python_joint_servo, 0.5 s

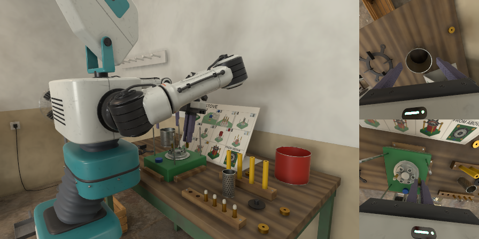R joints 109 15 -101 87 -60 90 69, 406 -30 143, -22 -1 -98, 0 -100 1, 11. L joints 104 43 -103 68 101 -90 -81, 568 335 126, 0 0 -100, 97 -26 0, 118. Torso joints 320. Base. Camera -178 -694 398, 62 76 -18, 77 -64 -3
right.servo_j([1.894, 0.261, -1.769, 1.521, -1.050, 1.563, 1.205])
right.gripper.move(0.011)
left.servo_j([1.815, 0.746, -1.802, 1.181, 1.756, -1.578, -1.420])
left.gripper.move(0.118)
torso.move(0.320)
base.move(0.000, 0.000, 0.000)

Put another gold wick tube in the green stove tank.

right.servo_j([1.844, 0.020, -1.759, 1.253, -1.058, 1.568, 1.187])
right.gripper.move(0.000)
left.servo_j([1.815, 0.745, -1.802, 1.180, 1.756, -1.579, -1.420])
